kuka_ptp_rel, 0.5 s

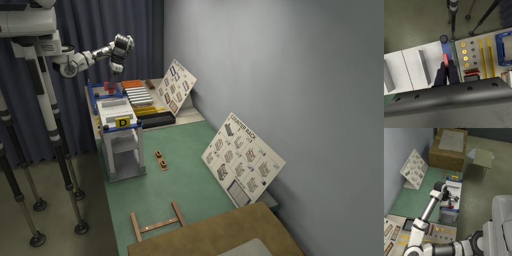R joints -21 100 65 122 47 99 70, 438 -240 352, -36 0 -93, 0 100 0, 7. Torso joints 677. Base. Camera 304 -1512 908, 37 75 -55, 92 -40 6

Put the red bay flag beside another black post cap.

PTP_REL {A1 0.00, A2 -0.42, A3 0.58, A4 0.49, A5 0.62, A6 -0.43, A7 -0.04}
GRIP(0.1)
